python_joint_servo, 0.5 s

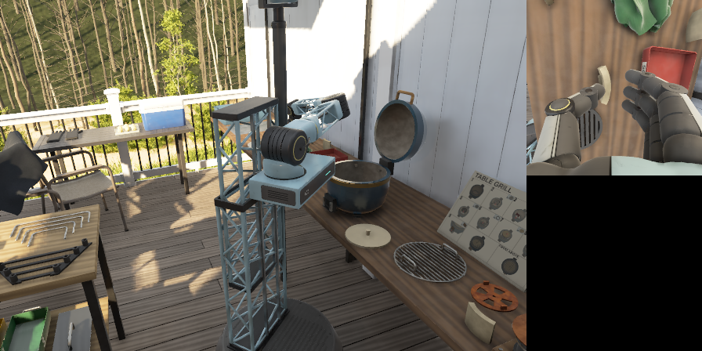R joints -84 84 74 65 -94 64 100, -307 877 144, -7 35 -93, 61 75 24, 31, tips 0 -28 176, 30 26 178, 0 26 178, -30 27 178. Torso joints 614. Base. Camera 690 -1177 894, -49 78 -38, 86 51 -5
arm.servo_j([-1.469, 1.470, 1.286, 1.139, -1.647, 1.117, 1.745])
arm.gripper.move(0.031)
arm.move_thumb(0.000, -0.028, 0.176)
arm.move_index(0.030, 0.026, 0.178)
arm.move_middle(0.000, 0.026, 0.178)
arm.move_ring(-0.030, 0.027, 0.178)
torso.move(0.614)
base.move(0.000, 0.000, 0.000)

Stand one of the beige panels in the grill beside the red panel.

arm.servo_j([-1.475, 1.530, 1.249, 1.130, -1.694, 1.065, 1.775])
arm.gripper.move(0.028)
arm.move_thumb(0.000, -0.025, 0.176)
arm.move_index(0.030, 0.024, 0.178)
arm.move_middle(0.000, 0.025, 0.178)
arm.move_ring(-0.030, 0.024, 0.178)
torso.move(0.615)
